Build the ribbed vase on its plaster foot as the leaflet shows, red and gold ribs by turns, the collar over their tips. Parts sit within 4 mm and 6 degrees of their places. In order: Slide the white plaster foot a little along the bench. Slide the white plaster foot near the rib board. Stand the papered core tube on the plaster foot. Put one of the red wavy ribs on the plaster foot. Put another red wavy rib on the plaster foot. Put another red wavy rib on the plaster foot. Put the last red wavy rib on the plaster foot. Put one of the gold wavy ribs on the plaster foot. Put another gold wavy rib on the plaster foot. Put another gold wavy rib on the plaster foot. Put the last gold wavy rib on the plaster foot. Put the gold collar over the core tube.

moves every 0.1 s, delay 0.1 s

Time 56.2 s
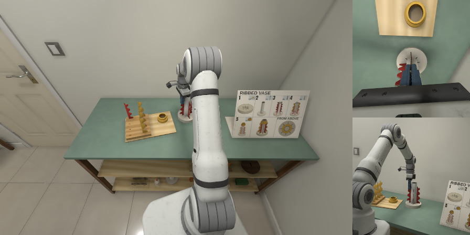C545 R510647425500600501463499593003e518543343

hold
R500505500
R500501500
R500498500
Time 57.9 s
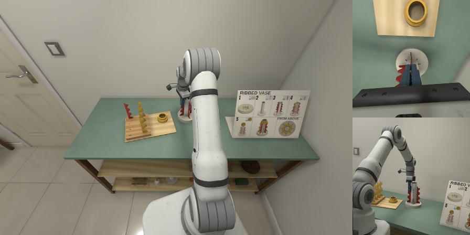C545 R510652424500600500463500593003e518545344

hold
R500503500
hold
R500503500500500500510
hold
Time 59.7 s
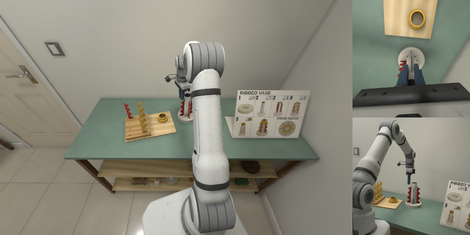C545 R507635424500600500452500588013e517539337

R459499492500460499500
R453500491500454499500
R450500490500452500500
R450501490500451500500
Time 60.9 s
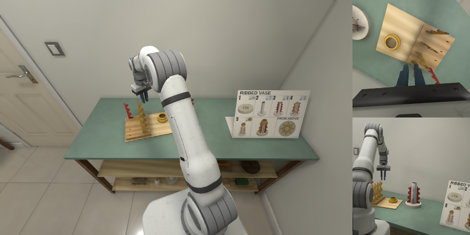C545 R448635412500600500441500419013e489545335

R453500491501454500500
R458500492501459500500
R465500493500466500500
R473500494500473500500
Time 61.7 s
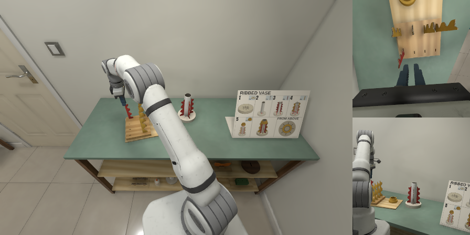C545 R422635407500600500525500403013e477553335

hold
hold
hold
R500499507500500500511
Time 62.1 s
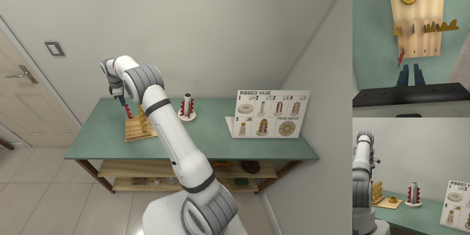C545 R422635407500600500525500403013e477553335

R500500514
R500503521
R500508522
R500516516
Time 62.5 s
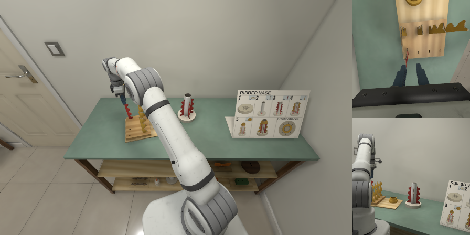C545 R421636415500600500525500403024e476560340

R500524507
R499528501
R500527500
R500522500
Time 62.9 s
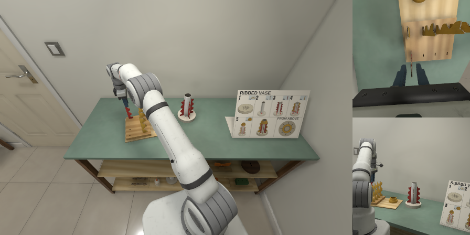C545 R421647416500600500525500403024e474564343

R500515499
R500507499
hold
hold
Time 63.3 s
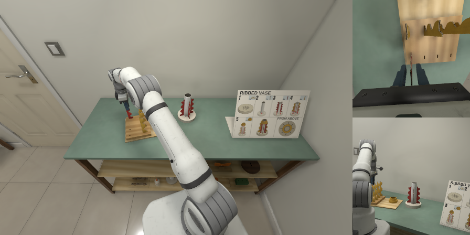C545 R421651416500600500525500403024e474565343

hold
hold
R500500500500500500476
hold
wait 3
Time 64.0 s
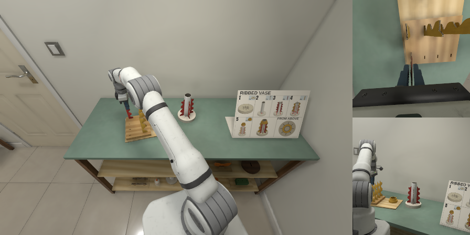C545 R421651416500600500525500403002e474566343

hold
hold
hold
R500491500
R500481500
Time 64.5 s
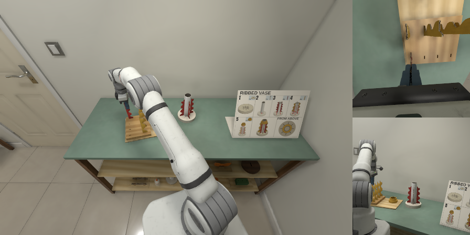C545 R421650416500600500525500403003e474565343

R501473501500502501500
R503472503500506501500
R506480509500515500500
R510490515500524500500
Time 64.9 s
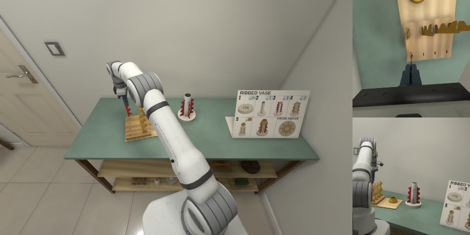C545 R422640418499600500515500401003e476563343

R514498524500535500500
R518500530500544500500
R522501530499549500500
R525501528499550501500
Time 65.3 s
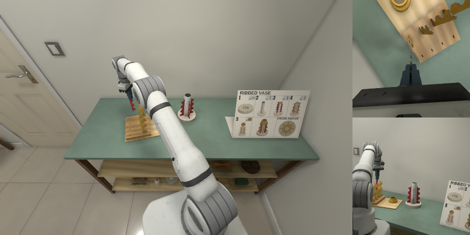C545 R430639429500600500458500409003e478571349

R529500523500551501500
R533500517500551500500
R536500511500550500500
R537500508500550500500
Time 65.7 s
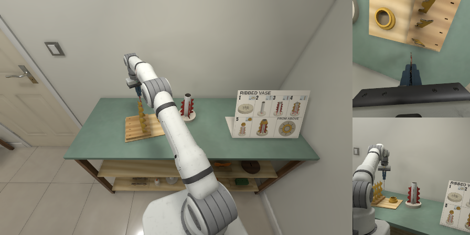C545 R443640437500600500408500461003e485572353

R538499507500551500500
R538500507500551500500
R538500507500551501500
R538500507500550501500
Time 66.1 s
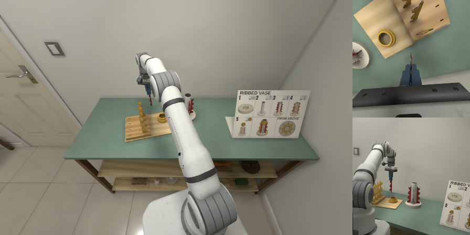C545 R459640440500600500406500533003e493566353

R538499507499550500500
R538500507499551500500
R538500506500551500500
R538499506500550500500
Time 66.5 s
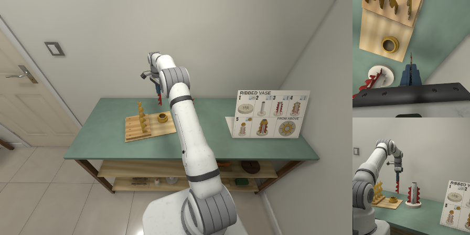C545 R474640443500600500452500588003e501563354

R538500506500550500500
R538501508500551500500
R538500507500551500500
R538499507500550501500
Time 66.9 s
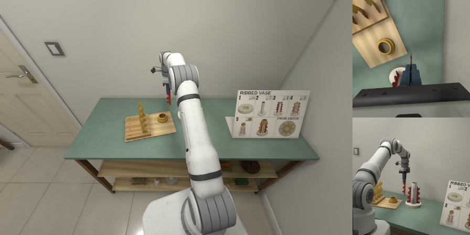C545 R490640446500600500523500597003e508561356

R537500507500550501500
R536500506500549500500
R533501504500544500500
R529500501500536500500
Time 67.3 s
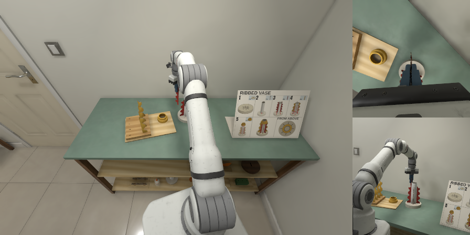C545 R505640448500600500580500561003e516561357

R525501490500526500500
R521503480500516499500
R516505474500508499500
R511508476
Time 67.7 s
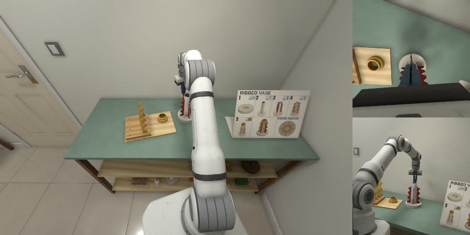C545 R514642442500600500593500537003e520554352

R506511484
R502511493
R500508499
R500503500
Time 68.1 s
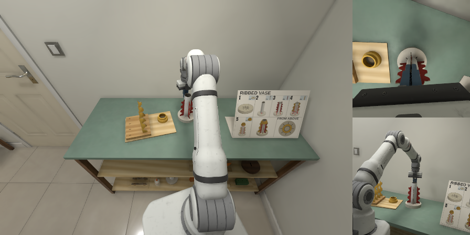C545 R516646437500600500593500537003e521552350

hold
hold
R500501500500500501500
R500502500
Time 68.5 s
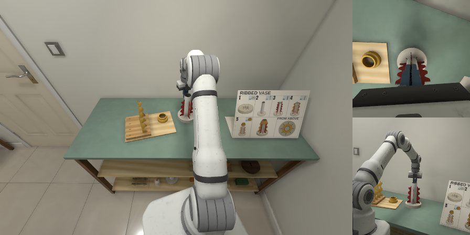C545 R516646437500600500593500537003e521552350

R500505499
R500508500
R500506500
R500503500
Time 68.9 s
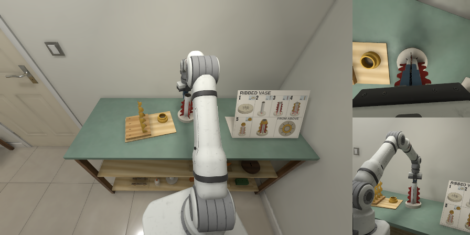C545 R516648437500600500593500537003e521552351

hold
hold
R500504500
R500508500
R500511500
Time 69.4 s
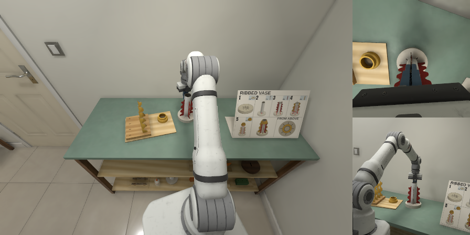C545 R516649437500600500593500537003e521553352

R500509500
R500505500
R500502500
hold
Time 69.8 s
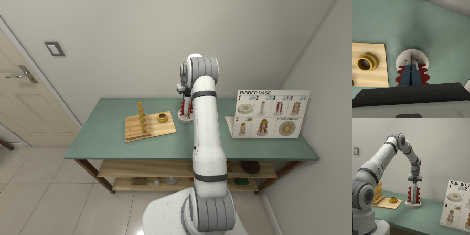C545 R516652437500600500593500537003e521554352

hold
R500501500500500500510
hold
hold
hold
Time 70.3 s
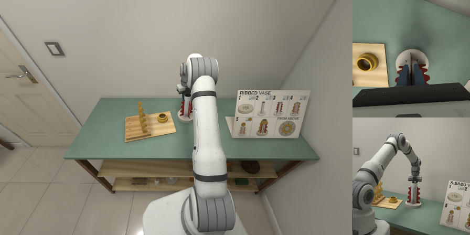C545 R516653437500600500593500537013e521554352

hold
hold
R500492499
R500481499
R500468499
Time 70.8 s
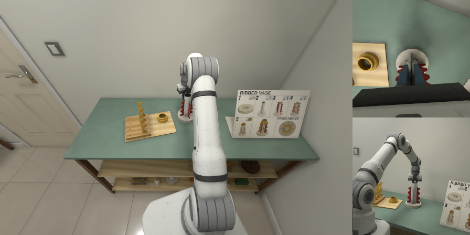C545 R516649437500600500593500537013e521553351

R500460499500499500500
R497462497500493500500
R493469493500486500500
R487479487500474500500
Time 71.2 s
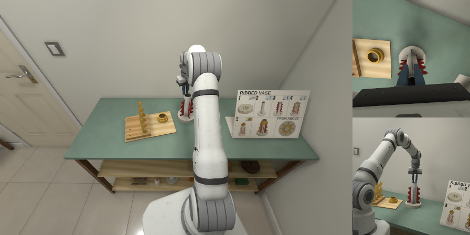C545 R515634436500600500589500546013e520547346

R482485483500464500500
R479488479500456499500
R477488478500452499500
R476488477500451500500
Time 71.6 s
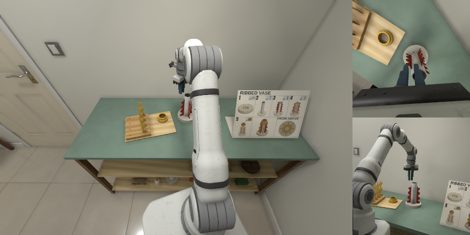C545 R506629428500600500548500588013e517540339

R476489477500451500500
R477493477500451500500
R476495477500451500500
R476498477500451499500
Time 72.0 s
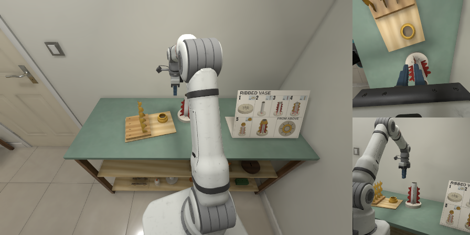C545 R496625419499600500479499598013e514534331

R476499477500450499500
R476500477500450500500
R477500477500451500500
R476499477500451500500
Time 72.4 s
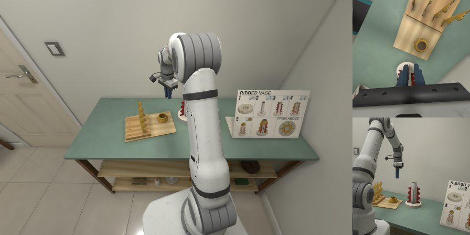C545 R486625409500600501420499560013e510530325

R476500477500450499500
R476500477500450499500
R477500477500451500500
R477500477500451500500
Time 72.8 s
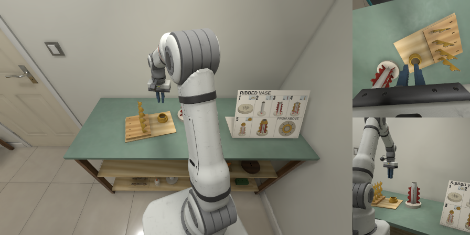C545 R476625399500600501400500492013e507528319

R476501477500451500500
R476504477500450499500
R476506478500450499500
R476510478500451500500
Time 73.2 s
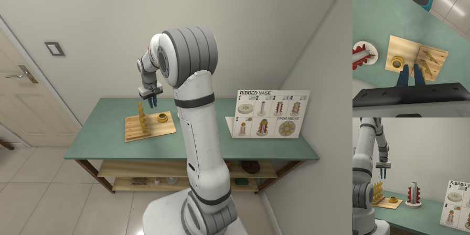C545 R466627390500600500430500428013e504526314

R476513478500451500500
R477514478500453500500
R479513479500455500500
R482511482500462500500
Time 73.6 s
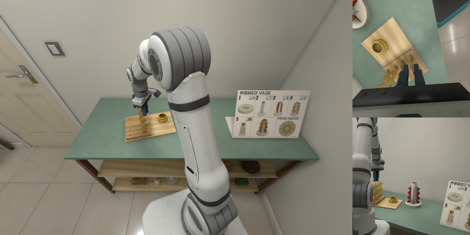C545 R457632381500600500491500400013e500526312

R486509486500470500500
R490505491500479500500
R494503494500487500500
hold
